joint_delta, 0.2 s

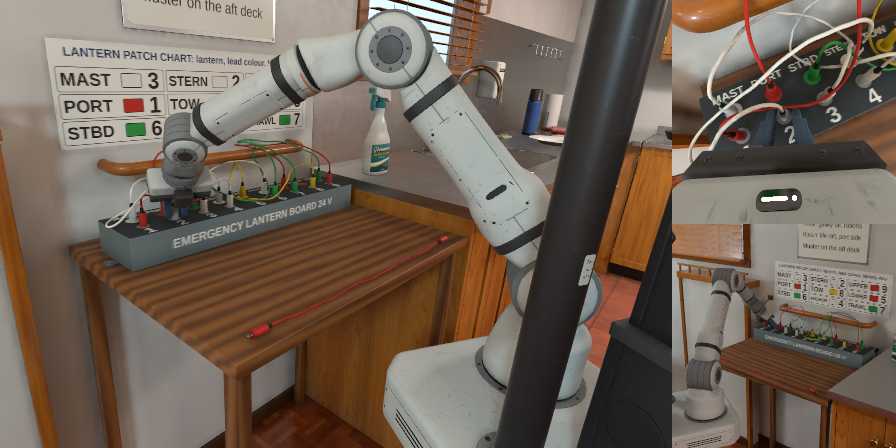R joints -54 35 85 -47 39 77, 557 506 91, 64 9 -76, 15 -99 0, 23. Torso joints 381. Base. Camera -376 521 392, 87 -35 -33, -35 -93 6

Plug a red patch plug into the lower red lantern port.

R491480509511516492500 B500500500
